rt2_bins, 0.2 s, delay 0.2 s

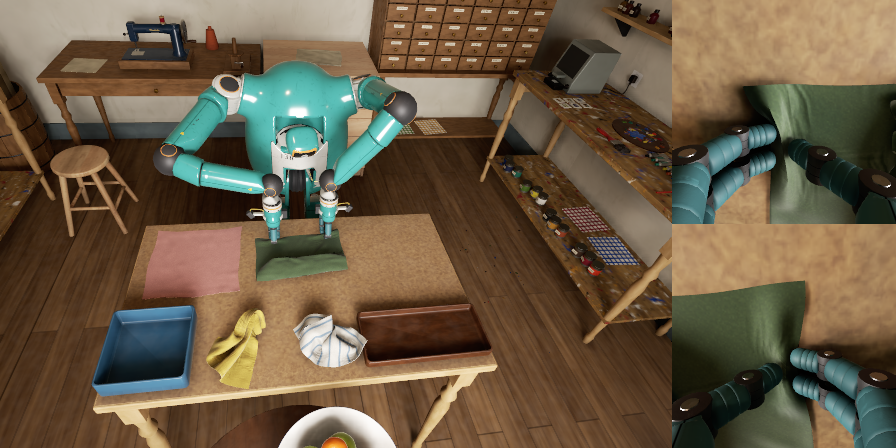R 360 -101 13, -1 0 -100, -100 0 1, 6, tips 0 -10 141, 12 13 144, -12 14 144. L 344 78 14, 0 -2 -100, 100 0 0, 9, tips 0 12 141, 12 -14 144, -12 -14 144. Base. Camera 1316 -80 1000, -71 14 -69, 13 99 7

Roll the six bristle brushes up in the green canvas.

0 129 128 128 128 128 128 254 128 130 127 128 127 128 128 126 128 129 128 128 128 128 128 255 128 126 128 128 129 128 128 129 128 128 128 128
